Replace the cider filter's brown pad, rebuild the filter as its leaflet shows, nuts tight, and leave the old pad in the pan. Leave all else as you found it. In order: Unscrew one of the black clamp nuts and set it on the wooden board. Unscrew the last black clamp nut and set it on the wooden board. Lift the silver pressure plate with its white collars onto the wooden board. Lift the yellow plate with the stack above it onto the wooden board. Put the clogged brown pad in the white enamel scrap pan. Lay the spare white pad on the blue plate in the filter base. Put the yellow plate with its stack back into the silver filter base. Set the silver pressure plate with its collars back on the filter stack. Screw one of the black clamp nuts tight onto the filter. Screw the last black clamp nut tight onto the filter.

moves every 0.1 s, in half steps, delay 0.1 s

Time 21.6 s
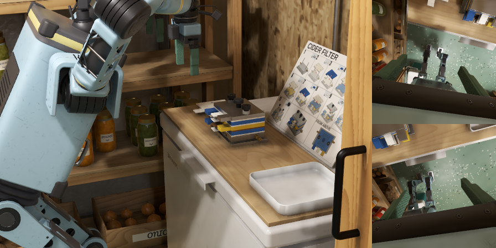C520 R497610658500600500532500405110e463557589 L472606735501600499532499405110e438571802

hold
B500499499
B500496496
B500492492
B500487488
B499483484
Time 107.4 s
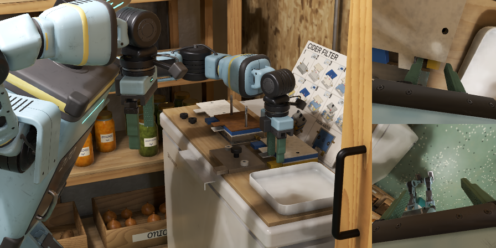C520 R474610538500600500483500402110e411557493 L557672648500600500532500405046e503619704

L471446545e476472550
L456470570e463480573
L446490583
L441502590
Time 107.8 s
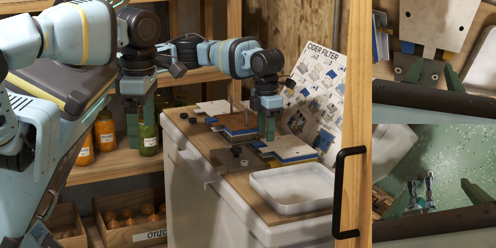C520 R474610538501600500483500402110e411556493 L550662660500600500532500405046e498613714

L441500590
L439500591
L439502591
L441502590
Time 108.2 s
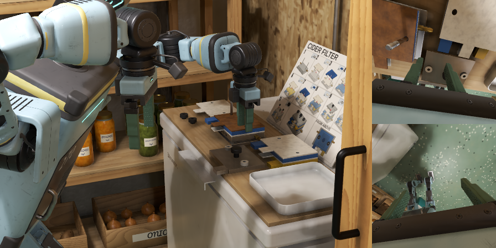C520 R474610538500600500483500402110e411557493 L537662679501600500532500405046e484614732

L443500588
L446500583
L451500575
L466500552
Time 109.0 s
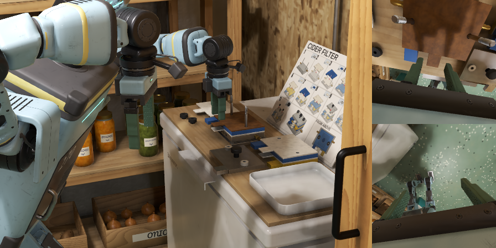C520 R474610538501600500483500402110e411557493 L520662704500600500531500405046e458616750

hold
L502500500
L502506500
L500514500
L500524502
L502528502
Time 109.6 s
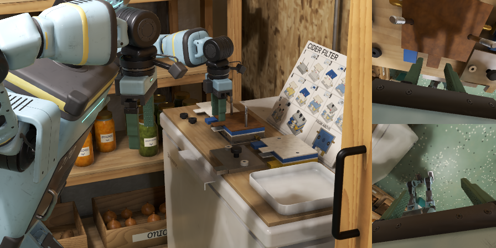C520 R474610538501600500483500402110e411557493 L520664704500600500532500405046e459617750

L502524500
L500516500
L500508500
hold
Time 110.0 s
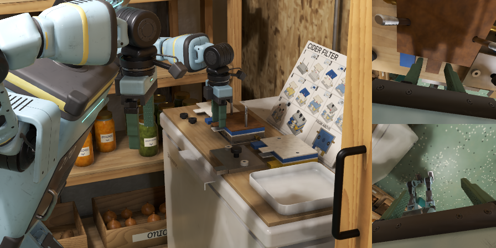C520 R474610538500600500483500402110e411557493 L521669704500600500532500405046e458618750

hold
L500500500500500500460
L500500500500500500460
L500500500500500500461
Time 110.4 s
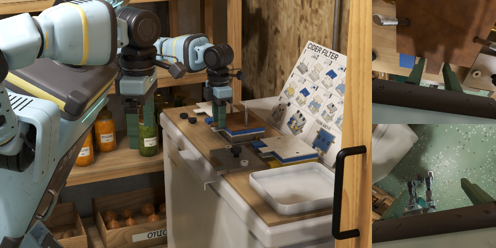C520 R474610538501600500483500402110e411557493 L521669704500600500532500405032e458618750

hold
hold
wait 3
L500486500
L500470500
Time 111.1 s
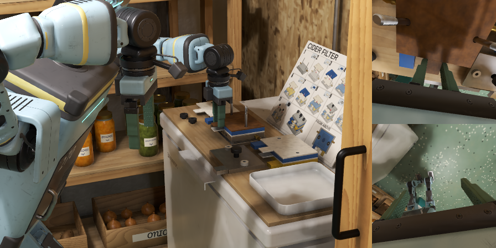C520 R474610538500600500483500402110e411557493 L521669704500600500532500405029e458618750

L500452500
L500438500
L500432500
L500430498
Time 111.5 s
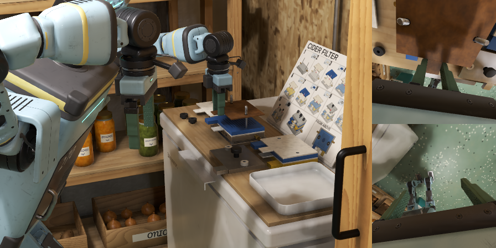C520 R474610538501600500483500402110e411557493 L521658704500600500532500405029e459616750

L503430493
Re500502500 L506436485e524478486
L516458457e541478475
L527484429e557480465
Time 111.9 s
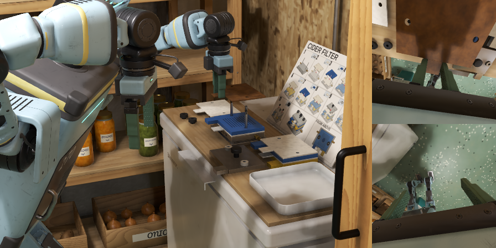C520 R474610538500600500483500402110e411557493 L522643702500600500532500405029e463613748

L534508410
L537522401
L537532399
L537532399
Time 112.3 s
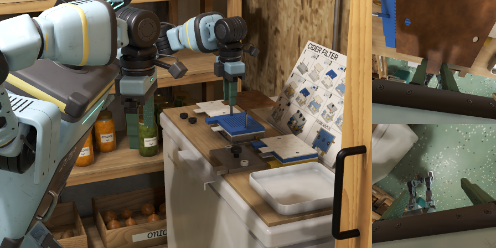C520 R474610538500600500483500402110e411557493 L529646682499600500532500405029e477610739

L537530399
L537530399e561498428
L537530399e558496420
L537528399500500498500
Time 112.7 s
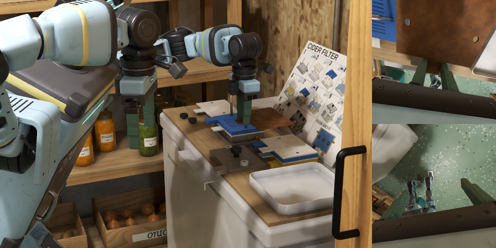C520 R474610538500600500483500402110e411557493 L537653660499600500532500405029e491610724

L536530397
L537532399
L539530399
L539530399e532504398
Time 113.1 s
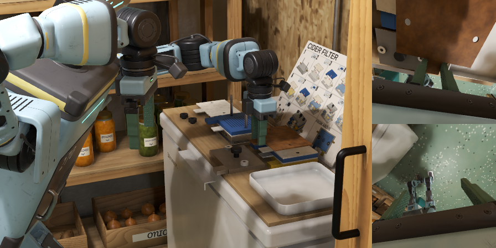C520 R474610538500600500483500402110e411557493 L545659638499600500532500405029e502612705

L537530399
L537528399
L536528405
L533524416
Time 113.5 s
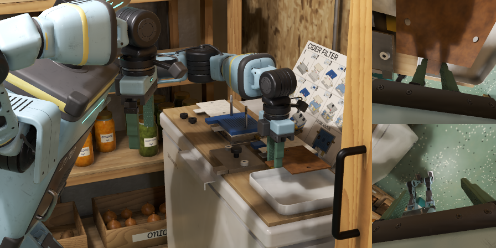C520 R474610538500600500483500402110e411557493 L553666616499600500532500405029e508614682

L525516439
L514510461
L508504485
hold
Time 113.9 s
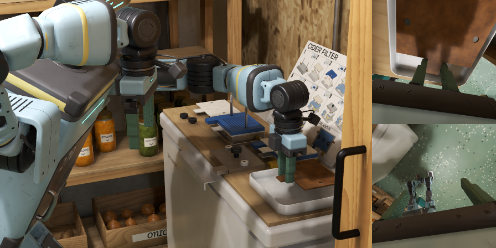C520 R474610538501600500483500402110e411557493 L557669604500600500532500405029e508616664

hold
hold
L496508499
L489518498
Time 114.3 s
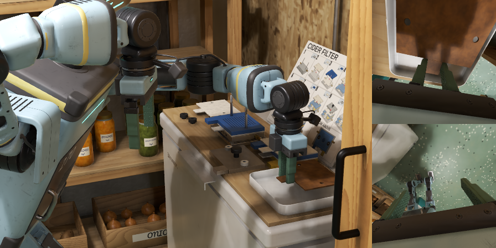C520 R474610538501600500483500402110e411557493 L558669604500600500532500405029e508616664

L490534500
L494544501498500502500
L496540501
L498526498500500500513
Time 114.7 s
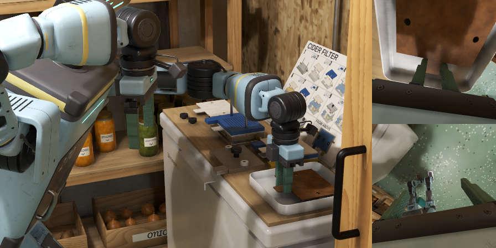C520 R474610538500600500483500402110e411557493 L556677604499600499532500405029e508620665

L500512498e498498502
L500504500
hold
hold
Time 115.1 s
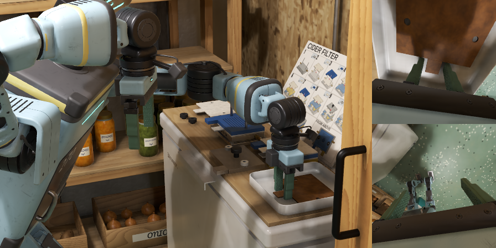C520 R474610538500600500483500402110e411557493 L556679604499600499532500405042e508621665

hold
L500488500
L500472500500500500504
L500446500
L498424502
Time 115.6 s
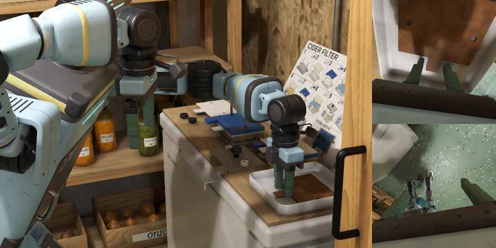C520 R474610538500600500483500402110e411557493 L556677604499600499532500405045e508620665

L496408513
L492404530e497448533
L484418553
L477440574
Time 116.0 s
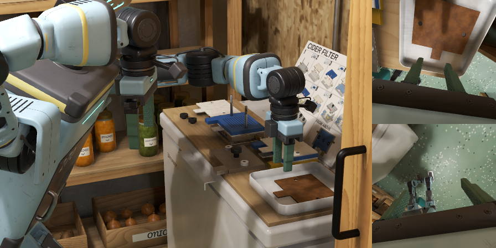C520 R474610538500600500483500402110e411557493 L555658607500600499532499405046e508611669

L472468593
L469490600
L469506602e480504606
L469514602e472506606
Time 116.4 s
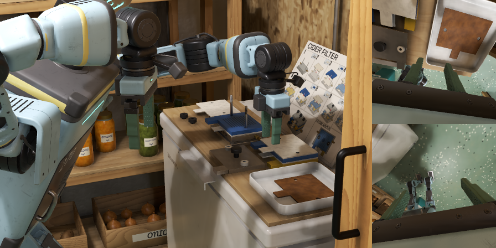C520 R474610538500600500483500402110e411557493 L549650625500600499532499405046e507607689

L469518602e466512603
L468518602e462512593
L469516600
L469518600
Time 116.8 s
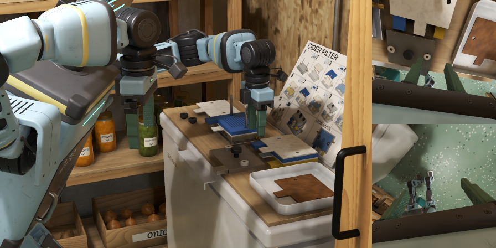C520 R474610538501600500483500402110e411558493 L542653647500600499532499405046e499609711

L469520602
L469516602
L469516600
L469516600
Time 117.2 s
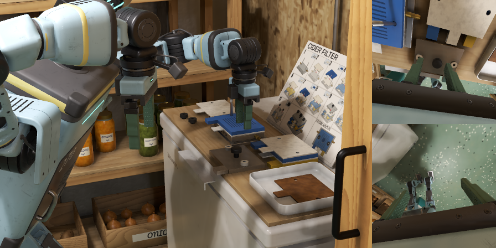C520 R474610538500600500483500402110e411557493 L536657669500600499532499405046e487613729

L469516600
L469516600
L469516602
L469516602
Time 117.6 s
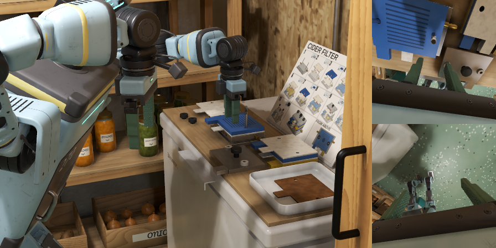C520 R474610538501600500483500402110e411557493 L529660691500600499532499405046e472616743

L469514600
L469516598
L469516600
L469516600
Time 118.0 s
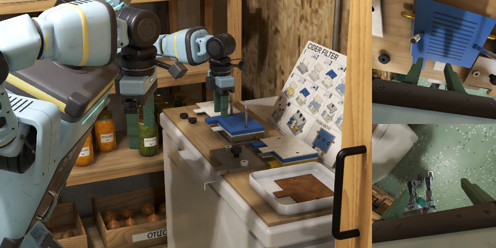C520 R474610538501600500483500402110e411557493 L522663713500600499531500405046e455618752

L469516600
L471516600
Re500500500 L471516600e445506511
L471516600e451508508
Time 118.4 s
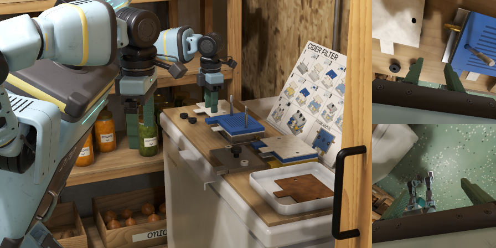C520 R474610538501600500483500402110e411557493 L515667735500600500531500405046e441618756

L472514593e459506507
L475514583
L483508557
L489506534
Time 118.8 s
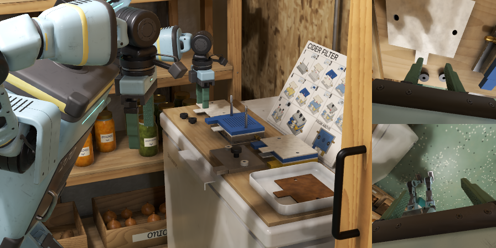C520 R474610538501600500483500402110e411557493 L509670755499600500531500405046e432619757

L496502515
hold
hold
L500500500
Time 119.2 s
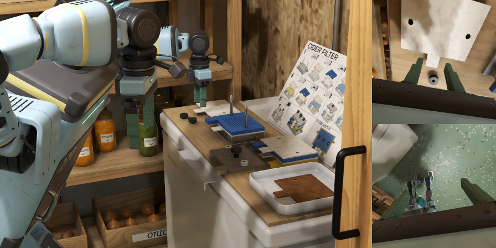C520 R474610538500600500483500402110e411557493 L507671760499600500532500405046e430619757

L500502500
L498508502
L498514502500500498500
L498524502
L498532502
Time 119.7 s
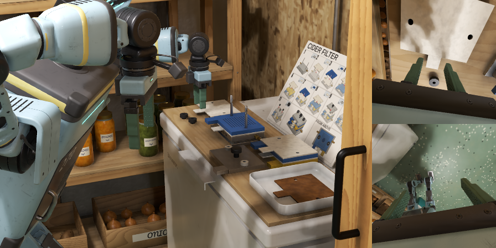C520 R474610538500600500483500402110e411557493 L507673761500600500532500405046e430619757

L500528502
L500518500
hold
L500502500
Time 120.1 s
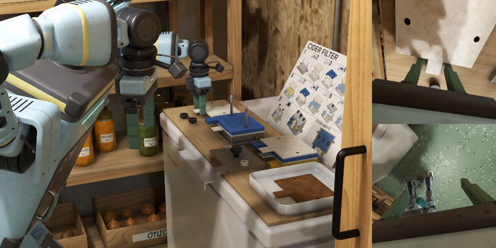C520 R474610538500600500483500402110e411557493 L507678761500600500531500405046e430619757

L500500500500500500460
L500500500500500500460
L500500500500500500463
hold
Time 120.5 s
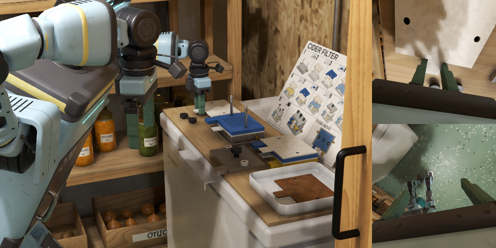C520 R474610538501600500483500402110e411557493 L507678761500600500531500405029e430619757

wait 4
L500486500
L502470500
L501446496
L504424487
